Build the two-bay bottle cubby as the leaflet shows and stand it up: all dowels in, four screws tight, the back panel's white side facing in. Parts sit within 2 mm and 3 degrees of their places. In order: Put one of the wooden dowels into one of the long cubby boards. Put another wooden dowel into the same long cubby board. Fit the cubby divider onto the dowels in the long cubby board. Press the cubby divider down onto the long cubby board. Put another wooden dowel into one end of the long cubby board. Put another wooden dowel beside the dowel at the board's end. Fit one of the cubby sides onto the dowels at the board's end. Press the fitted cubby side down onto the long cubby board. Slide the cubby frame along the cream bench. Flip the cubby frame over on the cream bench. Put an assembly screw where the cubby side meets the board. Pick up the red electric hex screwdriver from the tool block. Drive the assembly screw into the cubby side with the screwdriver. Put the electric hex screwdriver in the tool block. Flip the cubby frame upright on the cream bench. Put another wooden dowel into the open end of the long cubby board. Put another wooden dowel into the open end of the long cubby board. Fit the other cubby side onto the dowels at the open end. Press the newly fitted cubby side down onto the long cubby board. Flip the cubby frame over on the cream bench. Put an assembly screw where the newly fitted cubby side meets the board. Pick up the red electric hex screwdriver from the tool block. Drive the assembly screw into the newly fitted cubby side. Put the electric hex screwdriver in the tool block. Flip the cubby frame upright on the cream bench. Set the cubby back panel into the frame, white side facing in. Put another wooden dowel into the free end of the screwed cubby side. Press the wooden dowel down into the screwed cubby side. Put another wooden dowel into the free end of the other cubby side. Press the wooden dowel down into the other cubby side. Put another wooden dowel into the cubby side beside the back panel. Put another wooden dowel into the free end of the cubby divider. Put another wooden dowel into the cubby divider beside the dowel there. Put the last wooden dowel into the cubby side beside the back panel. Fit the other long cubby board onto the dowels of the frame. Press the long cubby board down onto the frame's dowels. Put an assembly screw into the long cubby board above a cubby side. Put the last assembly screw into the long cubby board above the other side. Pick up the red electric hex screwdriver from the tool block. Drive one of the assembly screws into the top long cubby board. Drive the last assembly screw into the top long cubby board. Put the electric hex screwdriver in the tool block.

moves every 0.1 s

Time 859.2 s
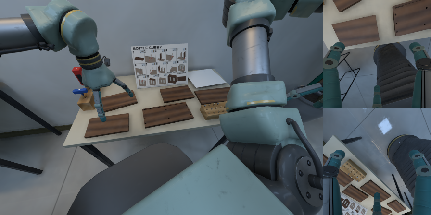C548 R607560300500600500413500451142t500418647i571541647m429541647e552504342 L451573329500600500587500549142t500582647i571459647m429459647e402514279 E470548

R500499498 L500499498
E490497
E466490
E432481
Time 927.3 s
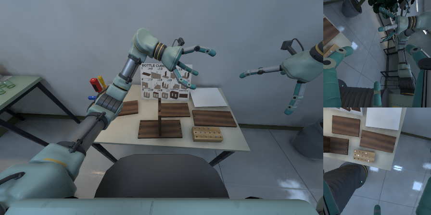C549 R605566337495595530592516466142t500392627i594555629m405555629e640547268 L535554347588534467536407499117t500572647i555469647m444468647e448579325 E500549

L465505508501501524500t500491500i489506500m510506500e477457511
L465508507501500524500t500492500i489506500m510506500e479461508
L466510507501500524500t500492500i489506500m510506500
L467512506502500523500t500491499i489506500m510506500
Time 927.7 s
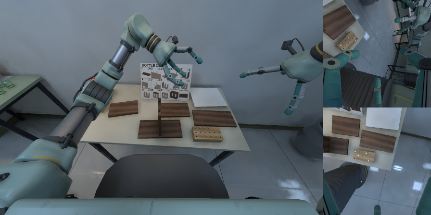C549 R605566337495595530592516465142t500392627i594555629m405555629e640547268 L525558350576556467559419498090t500561647i542476647m456475647e440567328 E500549

L468515507502500523500t500491499i495503500m510506500
L469517506502499523500t500490500i496503500m504502500
L470519506502499524500t500490500i497502500m505502500
L471521506503498524500t500490500
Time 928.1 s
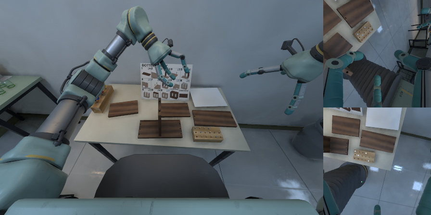C549 R605565337495595530592516466142t500392627i594555629m405555629e640547268 L515564352560574469577436497072t500548647i536479647m463479647e435557329 E500549

L472523505503498523500t500497500i495503499m505503499
L473526505504498523500t500485497i479512493m522513493
L474527504504498523500t500495500i499500500m500501500
L476529504504498522500i501499501m499500501
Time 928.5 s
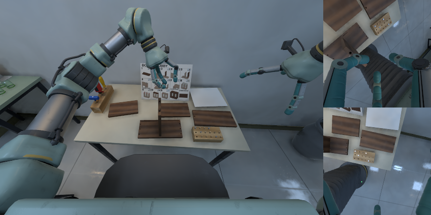C549 R605565337495595530592516466142t500392627i594555629m405555629e640547268 L506573354540587473590457497050t500538646i526485645m474485645e432550329 E500549

L478530504504498522500i511494503m489494503
L480532503504498521500
L482533503505498520500e507498501
L484535502505498519500e508504501
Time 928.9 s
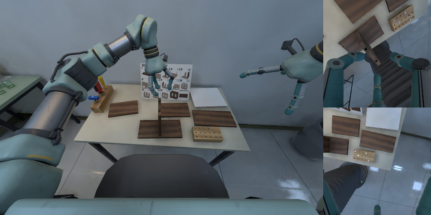C549 R605566337495595530592516465142t500392627i594555629m405555629e640547268 L500584356520595478598479498063t500540646i534481646m466481647e433547329 E500549

L487537501505497518500
L490537500504498517500
L493534499504498515500
L496524499
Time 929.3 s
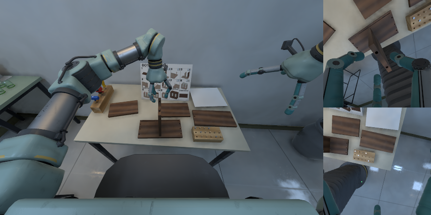C549 R605565337495595530592516465142t500392627i594555629m405555629e640547268 L497595357503598483600497499064t500540646i535480646m466480647e435549329 E500549

L497513499502499506500
hold
hold
hold
hold
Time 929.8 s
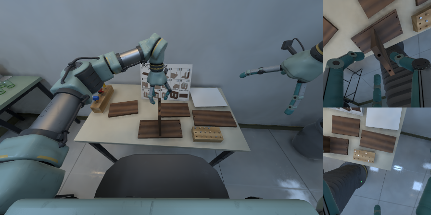C549 R605565337495595530592516466142t500392627i594555629m405555629e640547268 L496598357500599484600500500064t500540646i535480646m466480647e436550329 E500549

hold
hold
L500499499
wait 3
R493489493499505501500t500505504i496497503m504497503 L501499498500500499500
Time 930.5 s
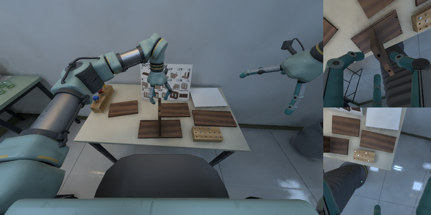C549 R605565337495595530592516465142t500392627i594555630m405555629e640547268 L496598357500599484600500500064t500540646i535480646m466480647e437550329 E500549

R486480488499510503500t500512510i489493508m511493508
R477476482498515504500t500512510i489493508m511493508e496485508 L501499497
R470479479498516504500t500512509i489494508m511494508e495483509 L500499498
R464485477498516504500t500511508i490495508m510494508e494485511
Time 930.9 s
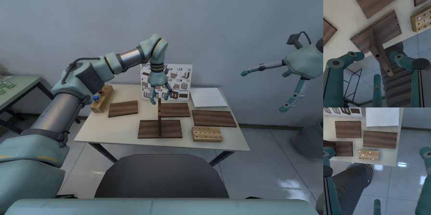C549 R598560332495596529586519452142t500406639i582547639m418548638e639543270 L497598357500599484600500500064t500540646i535480646m466480647e437550329 E500549

R460491477498516504500t500510507i490494508m510494508e493489514
R459495478498515504500t500510506i490494507m510494507e492491516
R458499479497515504500t500509504i488493504m511494504e490491519
R457501481497514504500t500508502i488493502m511494502e488493523
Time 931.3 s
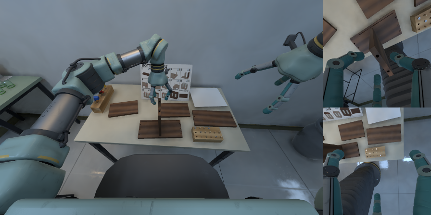C549 R586559325496596528575521438142t500418646i569540647m431540646e637540274 L497598357500599484600500500064t500540646i535480646m466480647e437550329 E500549

R456503482498515504500t500506501i490494501m510494501e486493525
R454505483498515504500t500505500i490494500m511493500
R452507483498516504500t500505500i490494500m511494500
R450509485498516504500t500510500i490495500m511494500e475496538
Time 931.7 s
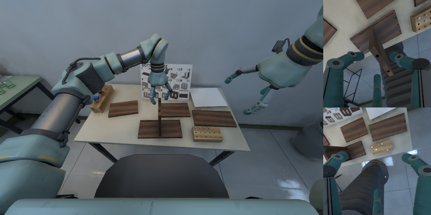C549 R572560320497596527563523426120t500426647i556532647m444532646e632538283 L497598357500599484600500500064t500540646i535480646m466480647e437550329 E500549

R450510487498517504500t500510500i490494500m511494500e472497540
R451511489498516504500t500510500i490494500m511494500e471496538
R453512491498516504500t500508500i490494500m511494500e467499539
R454513493498515504500t500508500i490494500m511494500e464502539
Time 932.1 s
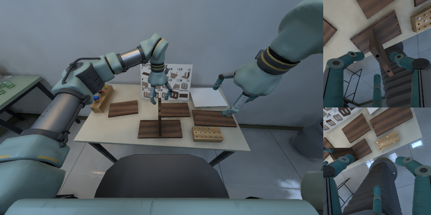C549 R557564317497597525548523416093t500438647i544525647m457525646e623536295 L497598357500599484600500500064t500540646i535480646m466480647e437550329 E500549

R454514495498516504500t500509500i490494500m510494500e462504539
R452516497498517504500t500510500i496498500m504497500e460504538
R451517499498518504500t500510500i495498500m504497500
R451518501498518504500t500510500i497498500
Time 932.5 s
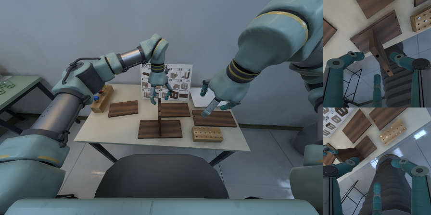C549 R543570317498597524531523408074t500450647i537522647m464521646e610537308 L497598357500599484600500500064t500540646i535480646m466480647e437550329 E500549

R452519503498517504500t500511500i497498500e457507530
R455519506498517504500t500509499i487492497m513493497e459509526
R458518508498516504500t500502500i499500500m501500500
R459519510498517503500t500509498i491495498m509495498e463510520
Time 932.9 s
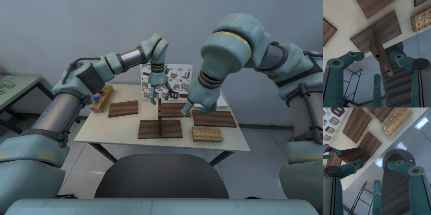C549 R529576319498598522513522403058t500459646i530517646m470517646e596539317 L497598357500599484600499500064t500540646i535480646m466480647e438550329 E500549

R460520512498517503500t500501500i505503501m494503501e465510517
R460521515499518503500e465514516
R461521517499518504500e467517514
R463522519499518504500e468513511
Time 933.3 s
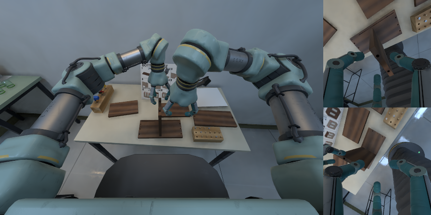C549 R517583325499598520493519402062t500461646i534519646m466519646e585542323 L497598357501599484600499500064t500540646i535480646m466480647e438550329 E500549

R465522521499518503500e470514510
R468523523499518503500e473515508
R470522524499519503500
R473522525499519503500
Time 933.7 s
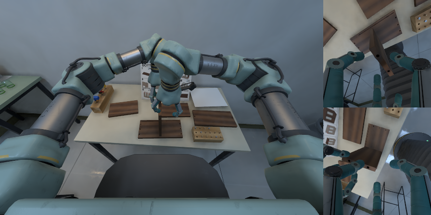C549 R507590332500598518473517405063t500461646i534520647m465520646e576546326 L497598357501599484600499500064t500540646i535480646m466480647e438550329 E500549

R477521524499519503500
R481520522499519503500e484512504
R486517518499518503500
R491512512499513502500
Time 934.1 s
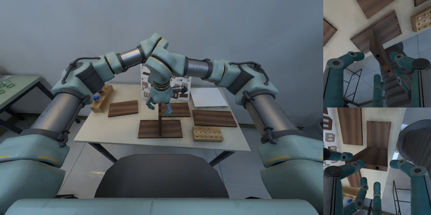C549 R501596339500599516454515413063t500461646i534520647m465520646e570550327 L497598357501599484600499500064t500540646i535480646m466480647e438550329 E500549

L500498498
R499501501500503501500
hold
R500499499
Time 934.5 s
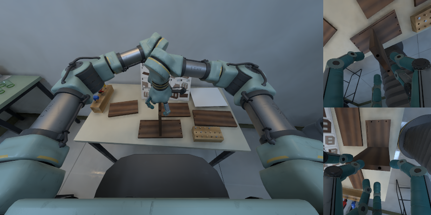C549 R500597340500599516450514415063t500461646i534520647m465520646e569551327 L497597356501599484600499500064t500540646i535480646m466480647e438550329 E500549

R500499499
hold
hold
hold
R501499498
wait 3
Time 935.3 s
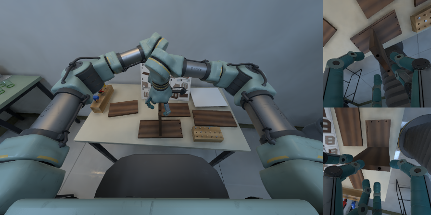C549 R500597340500599516450514415063t500461646i534520647m465520646e569552327 L497597356501599484600499500064t500540646i535480646m466480647e438550329 E500549

R500508500 L500508499
R501519500 L500519499
R501533500 L500533499500500501500
R501543500e502523498 L500544500
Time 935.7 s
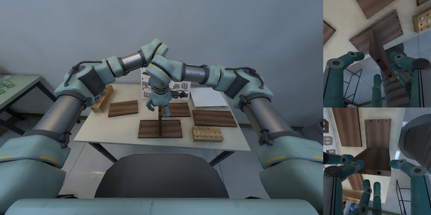C549 R501604341500599516450514415063t500461646i534520647m465520646e569555327 L497604357500599484600500500064t500540646i535480646m465480647e438553329 E500549

R501552499 L500552499
R501555499e502528496 L500556499
R501551499e501525496 L500550498
R500542499 L500541498
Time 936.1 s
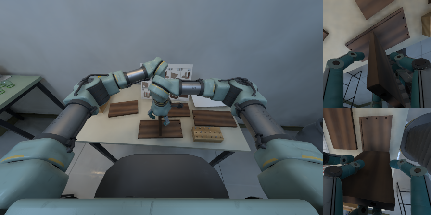C549 R501621341500599516450514415063t500461646i534520647m465520646e570564326 L497621357500599484600500500064t500540646i535480646m465480647e438564328 E500549

R500532499 L500531499e504525495
R500525498 L499525498
R500520498 L500520499
R500518499 L499518498
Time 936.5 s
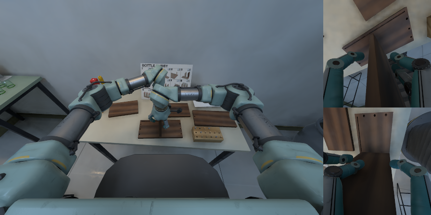C549 R500628341499599516450514415063t500461646i534520647m465520646e570569325 L498628357500599485600500500064t500540646i535480646m465480647e439571328 E500549

R501520499 L499520498
R501522499e499510498 L499522498
R501523500e498506499 L499523498
R502524500e497506499 L499524498
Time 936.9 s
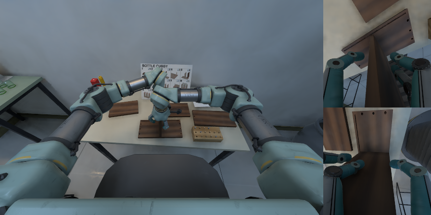C549 R500631342498599515450512414063t500461646i534520647m465520646e570570326 L498631359501599487600499500064t500540646i535480646m465480647e439573328 E500549

R502524500e497507499 L498524497
R502525500 L498524497
L498523496
L498523496
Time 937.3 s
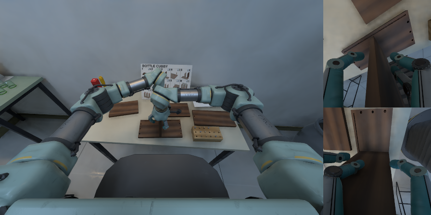C549 R500631343497599514450511414063t500461646i534520647m465520646e571570328 L498632361502599488600498500064t500540646i535480646m465480647e439574329 E500549

hold
hold
R503515500 L498512495
R503505500 L497500495
R503494500 L498484495
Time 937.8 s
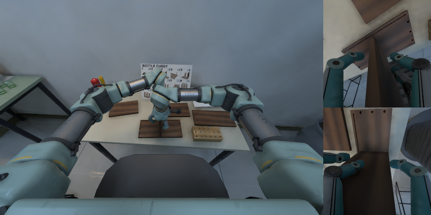C549 R500631343498599513450510414063t500461646i534520647m465520646e571569327 L498631360501599487600499500064t500540646i535480646m465480647e439573329 E500549

R502482500 L498466496
R501465500 L499445497
R500448498 L500430497e500456507
R500438496 L499427497e500455505
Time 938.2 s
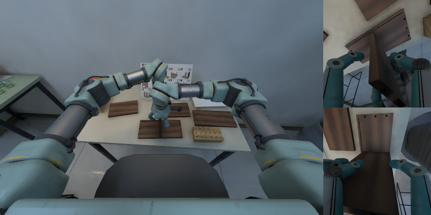C549 R501623341500599515450513415063t500461646i534520647m465520646e571562325 L497619357500599484600500500064t500540646i535480646m465480647e438563328 E500549

R500438496 L497431499501498500500
R500447498 L493443504504496501500
R499459499 L488454508506493502500
R499474499 L481464510508491502500
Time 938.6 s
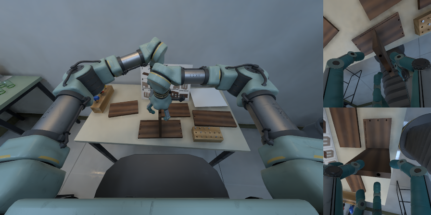C549 R501606341500599516450514415063t500461646i534520647m465520646e570551327 L496600359500599488600501503064t500540646i535480646m465480647e436551329 E500549

L473470510510489502500
L467475508511488502500
L462479506511488502500
L460483505511488502500
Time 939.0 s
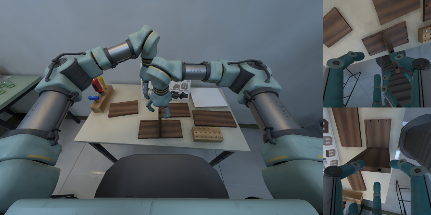C549 R501603341500599516450514415063t500461646i534520647m465520646e570548327 L487591362499600498599502516064t500540646i535480646m465480647e428546328 E500549

L458486505511488502500e464498490
L458489504511488501500
L457490503511488501500
L456492503511488500500
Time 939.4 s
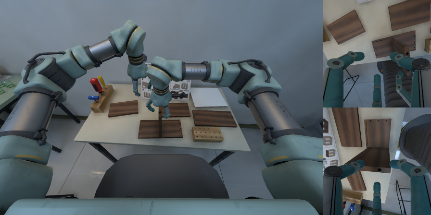C549 R501603341500599516450514415063t500461646i534520647m465520646e570548327 L473587364497599510596500529064t500540646i535480646m465480647e416545324 E500549

L455493502511488500500e461497483
L455494502512488499500
L455495501512488499500
R501499499 L455496501512488499500
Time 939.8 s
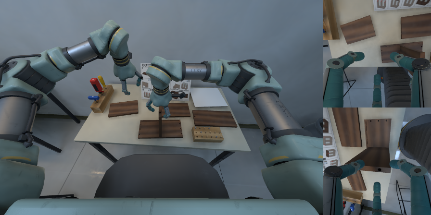C549 R501603341500599516450514415063t500461646i534520647m465520646e571548327 L459586366496597522591495541064t500540646i535480646m465480647e403544318 E500549

L455496501511489499500
L455497502511489498500
L456497502511489498500
L456498501512489497500
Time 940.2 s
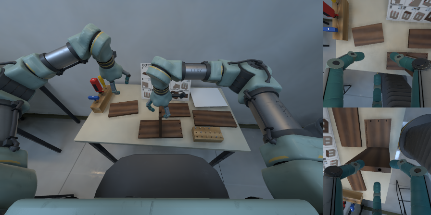C549 R501603341500599516450514415063t500461646i534520647m465520646e571548327 L445585367494594533585487550064t500540646i535480646m465480647e391546311 E500549

L457498501512489497500
L458499501512489497500
L459499502512489497500
L459499503513488496500
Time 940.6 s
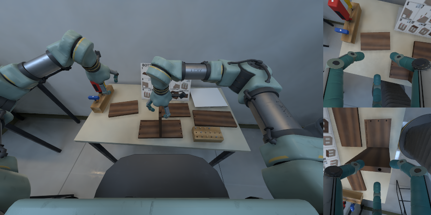C549 R501603341500599516450514415063t500461646i534520647m465520646e571548327 L431585369493589544578477558064t500540646i535480646m465480647e381550302 E500549

L461500503514488495500
L466501505514488494500
L473501506513489495500
L483500505510492496500
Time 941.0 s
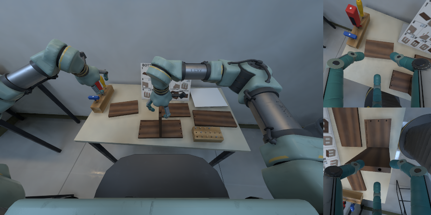C549 R501603341500599516450514415063t500461646i534520647m465520646e571548327 L420585371492582556568464563064t500540646i535480646m465480647e374555293 E500549

hold
hold
hold
hold
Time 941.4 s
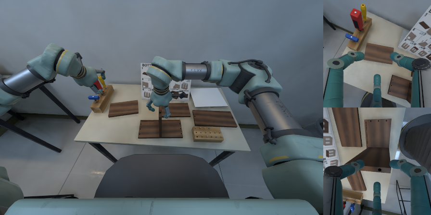C549 R501603341500599516450514415063t500461646i534520647m465520646e571548327 L417585372491580560565459564064t500540646i535480646m465480647e372556291 E500549

hold
hold
L502499499
L503499499
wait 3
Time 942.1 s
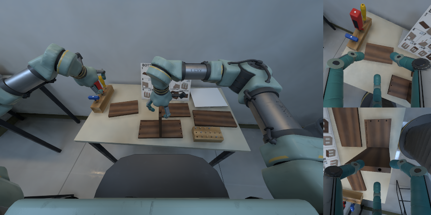C549 R501603341500599516450514415063t500461646i534520647m465520646e571548327 L418585372491580560565459564064t500540646i535480646m465480647e372556292 E500549

hold
Le503509503
Le505513505
Le507520506
Le508522506
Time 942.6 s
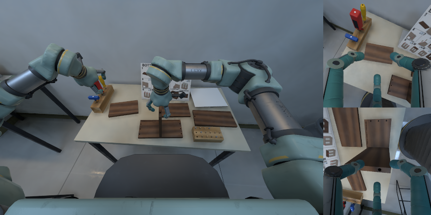C549 R501603341500599516450514415063t500461646i534520647m465520646e571548327 L418585372491580560565459564064t500540646i535480646m465480647e373559292 E500549

Le508522506
hold
hold
hold
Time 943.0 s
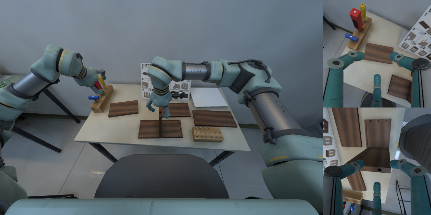C549 R501603341500599516450514415063t500461646i534520647m465520646e571548327 L418585372491580560565459564064t500540646i535480646m465480647e375564293 E500549

hold
hold
Rt500498501i502501501m499501501
Rt500490503i509505503m492505503
Rt500475503i521512503m479512503
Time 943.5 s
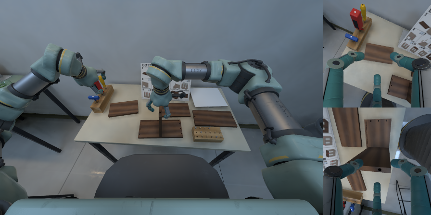C549 R501603341500599516450514415075t500454648i539523649m461523648e571548327 L418585372491580560565459564064t500540646i535480646m465480647e375564293 E500549

Rt500468501i530517500m470517500
Rt500471498i528516497m472516497
hold
Rt500490498m492505498
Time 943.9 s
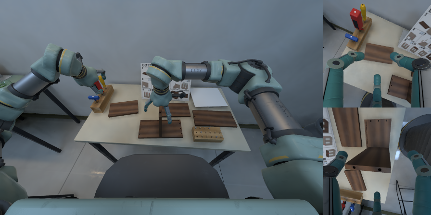C549 R501603341500599516450514415142t500422648i569540647m431540647e571548327 L418585372491580560565459564064t500540646i535480646m465480647e375564293 E500549

hold
hold
hold
R504487497500501500500t500508500i494497500m506496500
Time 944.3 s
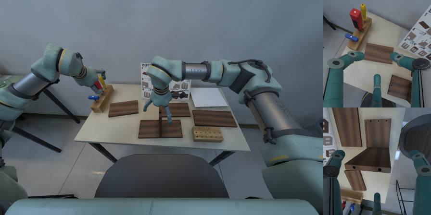C549 R501603341500599516450514415142t500418647i570541647m429541647e571548327 L418585372491580560565459564064t500540646i535480646m465480647e375564293 E500549

R507476496500502500500t500512500i490494500m511494500
R513468495499503500500t500511499i490494500m510494500
R519469493499505501500t500508499i491495499m509495499
R527473493498506501500t500506500i490495500m510494500
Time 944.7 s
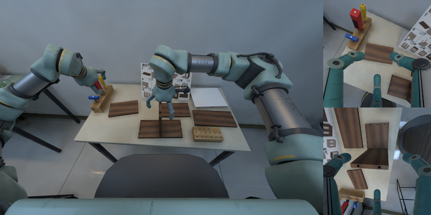C549 R505594340500599515447513416118t500432647i557533647m442533647e574543326 L418585372491580560565459564064t500540646i535480646m465480647e375564293 E500549

R533478492498508501500t500505500i490494500m510494500
R537484492497509501500t500505500i489494500m511494500
R539490492497510501500t500507500i490494500m510494500
R540496492497510501500t500508500i490494500m510494500
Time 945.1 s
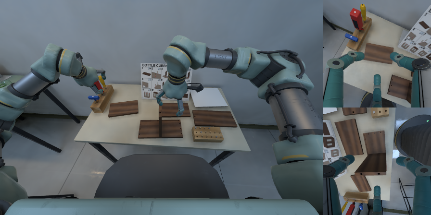C549 R516590337500599513439510422094t500440647i545526647m455526647e583540323 L418585372491580560565459564064t500540646i535480646m465480647e375564293 E500549

R541501492497510501500t500509500i490494498m510494498
R541505492497510501500t500509500i490494494m510494494
R541509492497509501500t500509500i490494490m510494490
R541512493497509501500t500509500i489494488m511494488
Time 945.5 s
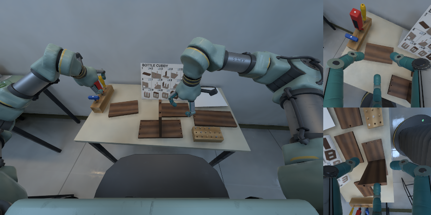C549 R528591335500600509431507428066t500451647i532518639m468518639e595542319 L418585372491580560565459564064t500540646i535480646m465480647e375564293 E500549

R540515493497509501500t500511494i490494491m510494491
R539519493497510500500t500512491i491494496m509495496
R538522493497509500500t500511488i491495499m509495499
R537524494498509500500t500512491
